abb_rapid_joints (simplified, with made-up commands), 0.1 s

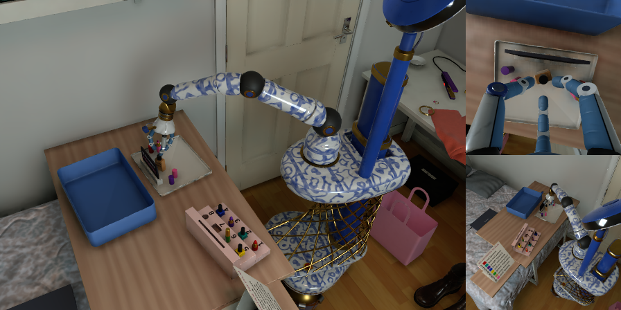R joints 15 55 -17 60 31 59 57, 677 -211 114, 25 12 -96, -7 -99 -14, 34, tips 0 -25 147, 22 12 147, -22 13 146. Torso joints 522. Base. Camera 796 1110 1326, -22 -69 -69, -95 30 2
MoveAbsJ [15.2,54.7,-17.0,60.1,30.7,59.0,56.6], v10, fine, tool0;
g_MoveTo 34.2;
Set_thumb [0.0,-25.0,146.8];
Set_index [21.6,12.5,146.9];
Set_middle [-22.0,12.6,146.4];
Set_torso [522.4];
Set_base [0.0,0.0,0.0];

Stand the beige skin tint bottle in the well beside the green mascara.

MoveAbsJ [15.2,56.9,-16.5,59.4,31.1,57.3,56.5], v150, fine, tool0;
g_MoveTo 27.6;
Set_thumb [0.0,-22.0,146.8];
Set_index [19.6,11.5,146.9];
Set_middle [-21.0,11.6,146.4];
Set_base [0.0,0.1,0.0];
